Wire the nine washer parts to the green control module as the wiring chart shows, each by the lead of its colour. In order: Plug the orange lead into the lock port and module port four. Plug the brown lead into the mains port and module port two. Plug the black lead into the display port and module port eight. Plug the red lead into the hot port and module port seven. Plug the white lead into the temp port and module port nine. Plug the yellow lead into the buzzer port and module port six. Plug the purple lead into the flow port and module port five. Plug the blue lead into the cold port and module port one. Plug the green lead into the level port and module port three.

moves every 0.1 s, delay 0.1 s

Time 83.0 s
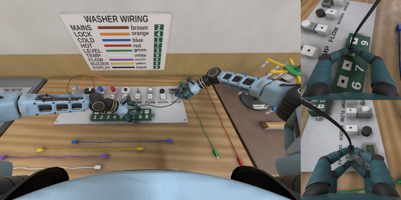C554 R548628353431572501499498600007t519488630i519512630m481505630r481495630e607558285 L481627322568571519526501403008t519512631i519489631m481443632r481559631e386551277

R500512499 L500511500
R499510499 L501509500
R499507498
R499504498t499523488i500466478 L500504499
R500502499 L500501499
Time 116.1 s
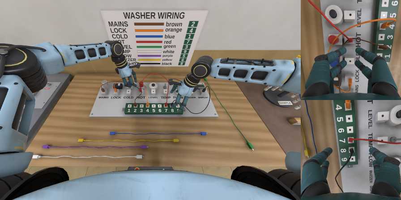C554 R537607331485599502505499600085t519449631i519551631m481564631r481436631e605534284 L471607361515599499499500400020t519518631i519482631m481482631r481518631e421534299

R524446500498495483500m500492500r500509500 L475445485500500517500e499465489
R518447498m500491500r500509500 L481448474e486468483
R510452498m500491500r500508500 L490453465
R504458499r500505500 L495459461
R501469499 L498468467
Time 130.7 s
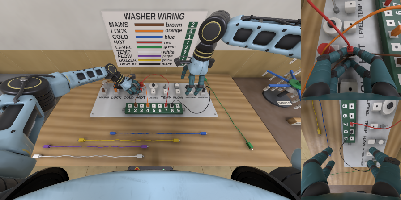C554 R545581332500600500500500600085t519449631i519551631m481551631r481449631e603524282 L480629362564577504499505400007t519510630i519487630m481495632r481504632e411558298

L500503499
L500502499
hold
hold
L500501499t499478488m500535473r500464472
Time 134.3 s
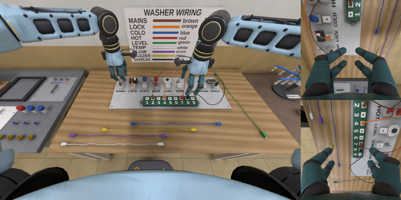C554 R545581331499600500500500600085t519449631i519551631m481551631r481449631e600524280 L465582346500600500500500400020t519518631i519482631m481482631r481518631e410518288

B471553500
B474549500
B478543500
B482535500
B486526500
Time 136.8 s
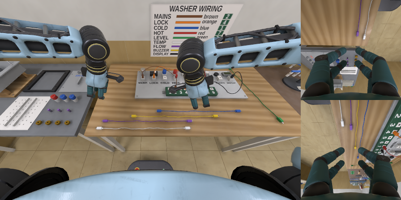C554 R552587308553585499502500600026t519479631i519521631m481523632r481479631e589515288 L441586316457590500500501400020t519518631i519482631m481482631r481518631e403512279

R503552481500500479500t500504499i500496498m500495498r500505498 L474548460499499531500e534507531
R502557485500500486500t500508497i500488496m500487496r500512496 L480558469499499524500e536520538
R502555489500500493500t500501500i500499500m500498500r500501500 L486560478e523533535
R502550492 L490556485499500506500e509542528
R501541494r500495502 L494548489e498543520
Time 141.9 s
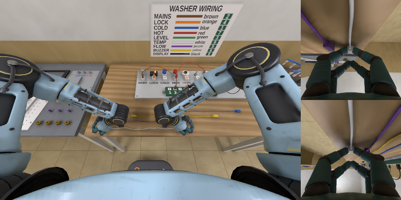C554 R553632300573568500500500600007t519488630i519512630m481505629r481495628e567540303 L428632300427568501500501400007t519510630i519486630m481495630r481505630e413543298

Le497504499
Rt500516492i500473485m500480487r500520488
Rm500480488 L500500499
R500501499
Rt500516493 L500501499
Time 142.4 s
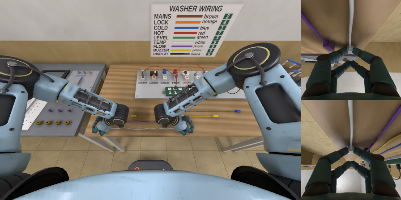C554 R553632300573568500500500600008t519488630i519512630m481505629r481495628e567540303 L428632300427568501500501400007t519510630i519486630m481495630r481505630e412544297

hold
hold
R501501500
R501502500
hold
R501502499
hold
Rt500515493i500474486m500481489r500519489
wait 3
R501500499t500508497i500486494m500490495r500510495
R501498499t501500500i500499500m500500499r500500499
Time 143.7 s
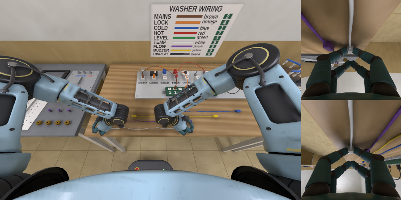C554 R553632300573568500500500600008t519488630i519512630m481505629r481494629e567540303 L428632300427568501500501400007t519510630i519486630m481495630r481505630e412544298

Rt500498500i500502500m500502500r500498500
Rt500496500i500504500m500504500r500496500
hold
hold
Rm500506501r500494501
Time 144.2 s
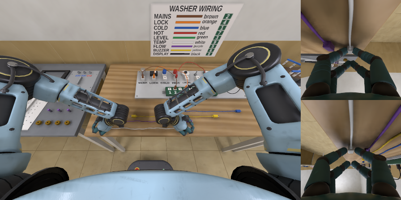C554 R554632300573568500500500600016t519484630i519517631m481509629r481490629e567540303 L428632300427568501500501400007t519510630i519486630m481495630r481505630e412544297

Rt500499500i500501500m500507501r500493501 Li500535477
Rt500499501m500507502r500494502
Rr500496501
hold
Rt500499500
Rm500501500r500499501
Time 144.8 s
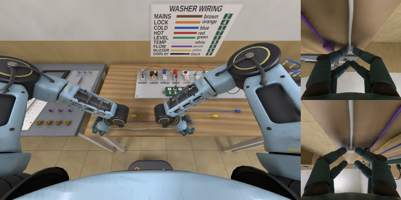C554 R554632300573568500500500600019t519482631i519518631m481518631r481482631e567540303 L428632300427568501500501400007t519510630i519487630m481495630r481505630e412544297

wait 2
Rt500505500i500496500m500495500r500505500
R500500500
Rt500505500i500496500r500506500
Rt500505500i500496500m500495500r500505500
Rt500504498i500495498m500494498r500506498
Rt500512494i500481491m500482491r500518491
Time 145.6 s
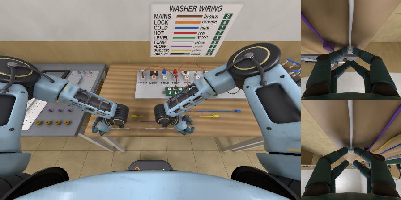C554 R553632300573568500500500600011t519487632i519514631m481512631r481489631e567540303 L428632300427568501500501400007t519510630i519486630m481495630r481505630e412544297

Rt500519490i500470483m500474484r500526484
Rt500517491i500473485m500479487r500521487
Rt500517492i500473485
hold
Ri500472484m500479488r500521487
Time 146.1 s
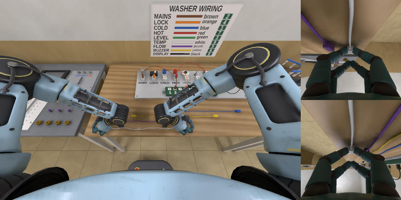C554 R553632300573568500500500600008t519489630i519513630m481505628r481495628e567540303 L428632300427568501500501400007t519510630i519487630m481495630r481505630e412544297

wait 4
R500500499
Ri500473485m500480488r500520488
R500501499
hold
hold
Rt500515494m500502501r500498501
Rm500510502r500490502
Rm500514504r500486504
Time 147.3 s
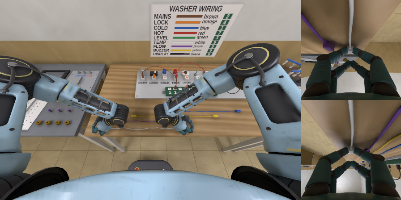C554 R553632300573568500500500600008t519489630i519513630m481508629r481492629e567540303 L428632300427568501500501400007t519510630i519487630m481495630r481505630e412544297

Rm500514504r500486504
Rm500515503r500485503
Rm500515502r500485502
Rm500515502r500485502
Rt500516493m500515501r500485501 Lt500479489
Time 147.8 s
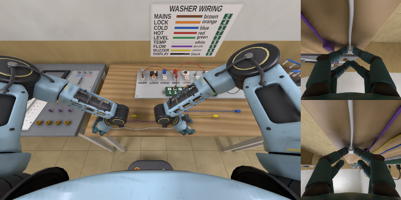C554 R553632300573568500500500600008t519489630i519513630m481530634r481470634e567540303 L428632300427568501500501400007t519510630i519486630m481495630r481505630e412544297

Rm500515500r500485500
Rm500515499r500485499
Rm500515498r500485498
Rm500512499r500485498
hold
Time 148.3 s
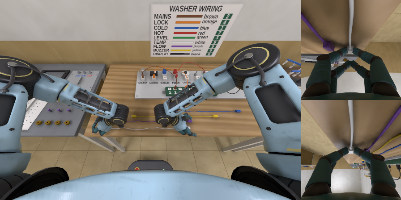C554 R553632300573568500500500600008t519489630i519513630m481551633r481449633e567540303 L428632300427568501500501400007t519510630i519487630m481495630r481505630e412544297

hold
R500490499 L501490499
R501479499500500502500 L500478499500500498500
R502463499501501510500 L499463500500500490500
R503453498503503519500 L498452499500500481500
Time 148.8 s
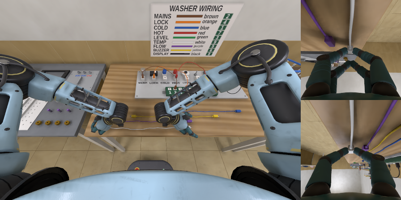C554 R554626299570571500500500600008t519489630i519513630m481554633r481443632e571535301 L428626300430571501500501400007t519510630i519487630m481495630r481505630e408539294

R502449498504504528500 L499449499499500471500i500536476e432477438
R502451497504504534500 L500451499500500465500e428496422
R501458499504504537500 L502458500500500463500
R500464501504505538500e586514433 L504464502500500462500
R501469504505505539500 L509469506500500462500
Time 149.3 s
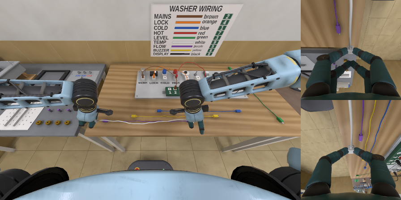C554 R553607300529596502507495600008t519489630i519513630m481554633r481443632e606525281 L430607300472596500500500400007t519510630i519487630m481495630r481505630e380537264

R503473508505505539500 L515472511500500461500
R505476511505505540500 L521475516500500460500
R505478514505505541500 L526477521500500458500
R505480516505505540500 L532479526501500459500
R504482518505505539500 L538481531501499461500
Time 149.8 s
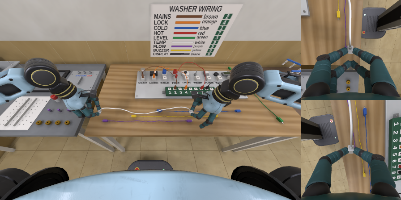C554 R553596305470595509518496598008t519488630i519512630m481554633r481443632e626545249 L440597307531595499499499400007t519510630i519487630m481495630r481505630e374545250

R501485519504505535500 L546484536501499465500
R498488519504504530500 L553487540501499469500e511486535
R496490520503503522500 L557490542501499477500
R496493520502502514500 L559493544501499485500
R495495520 L561496544
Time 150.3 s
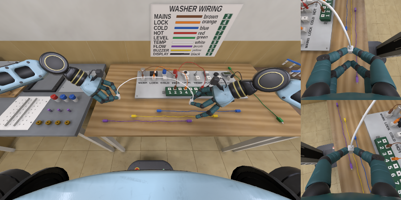C554 R551591313435575516523500597008t519488630i519512630m481554633r481443632e628551240 L463591324566575499499499400007t519510630i519487630m481495630r481505630e380539265

R494497519 L563498544e543486561
R492499518 L563499542501499498500e548489557
R491499516 L562499540e551493551
R489499516 L562500540e555499547
R488499515 L562500540e559501542
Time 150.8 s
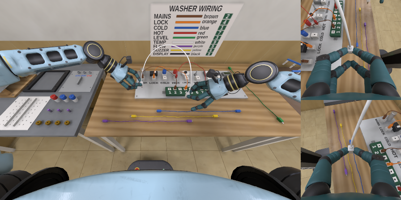C554 R548590322434573516524500597008t519488630i519512630m481554633r481443632e626546249 L490590343568574499499499400007t519510630i519487630m481495630r481505630e400535289

R487499515 L561500538e561506537
R487499513 L558500534e559514531
R488499511 L549500528e551517523
R489499508 L539500522e544513516
L524500513e529508509
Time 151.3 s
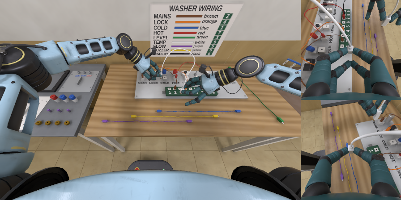C554 R542590327434573516524500597008t519488631i519512630m481554633r481443632e624542257 L513590357568573499499499400007t519510630i519487630m481495630r481505630e423539301

R496499501
hold
hold
hold
hold
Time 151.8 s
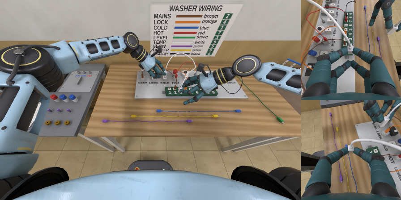C554 R542590328434573516524500597008t519488631i519512630m481554633r481443632e624541258 L516590359568573500500500400007t519510630i519487630m481495630r481505630e427540302

hold
hold
R498499498
L499499499
hold
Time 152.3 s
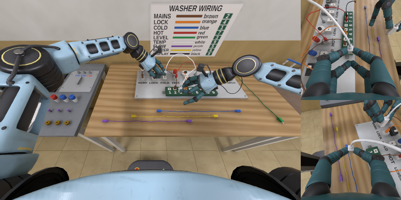C554 R542590328434573516524500597008t519488631i519512630m481554633r481443632e623541258 L516590359568573500500500400007t519510630i519487630m481495630r481505630e427540302

hold
hold
hold
hold
B501498500
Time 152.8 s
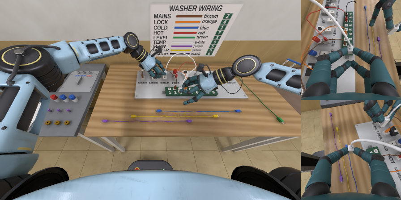C554 R541590328434573516524500597008t519488631i519512630m481554633r481443632e623541258 L516590359568573500500500400007t519510630i519487630m481495630r481505630e427540302

B505491500
B510481500
B515471500
B519463500
B523456500
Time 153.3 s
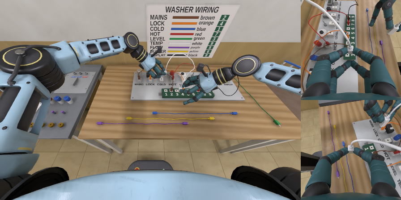C554 R542590328434573516524500597008t519488631i519512630m481554633r481443632e624541258 L516590359568573500500500400007t519510630i519487630m481495630r481505630e428540302

B527450500
B529445501
B530443501
B530442500
B530443500
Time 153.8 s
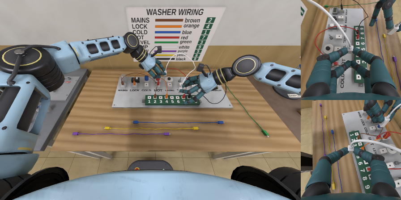C554 R541590328434573516524500597008t519488631i519512630m481554633r481443632e623541257 L516590359568573500500500400007t519510630i519487630m481495630r481505630e427540302

B528446500
B526451500
B523457500
B519464500
B514472500
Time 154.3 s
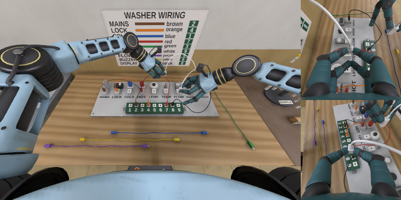C554 R541590328434573516524500597008t519488631i519512630m481554633r481443632e623541257 L515590358568573500500500400007t519510630i519487630m481495630r481505630e426540301

B509482500
B504492500
hold
hold
hold
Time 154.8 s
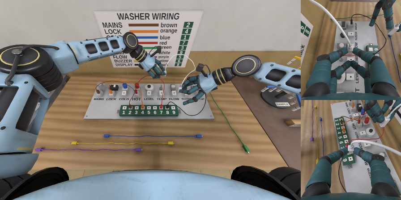C554 R541590328434573517524500597008t519488631i519512630m481554633r481443632e624541258 L515590359568573500500500400007t519510630i519487630m481495630r481505630e427540302

hold
hold
hold
hold
hold
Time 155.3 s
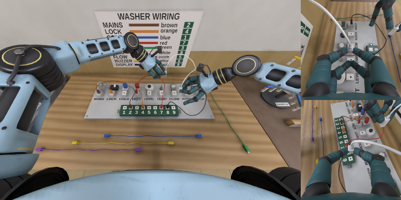C554 R541590328434573516524500597008t519488631i519512630m481554633r481443632e623541258 L516590359568573500500500400007t519510630i519487630m481495630r481505630e427540302

hold
L499499499
hold
hold
hold
R498511498501500500500 L498512498501500497500
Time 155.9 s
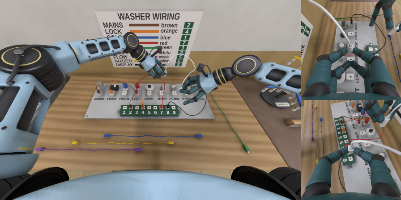C554 R542590328434573516524500597008t519488631i519512630m481554633r481443632e623541258 L516590359568573500500500400007t519510630i519487630m481495630r481505630e427540302

R498525497 L498527497502500494500
R498542497502501500500 L497545497502500492500t500480490i499536475
R498551498502501500500 L498553497502501492500
R498548498 L498550497e501532500
R499538498e497510507 L499540497e504524499
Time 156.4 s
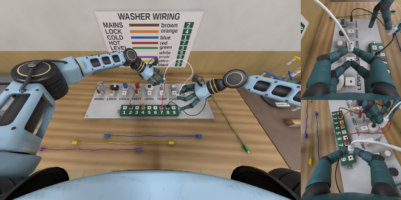C554 R541607328434573518524498597008t519488631i519512630m481554633r481443632e623545260 L516607358575567501499502400007t519510630i519487630m481495630r481505630e424553302

R500523498 L499524498e503514499
Le503508500
hold
hold
hold
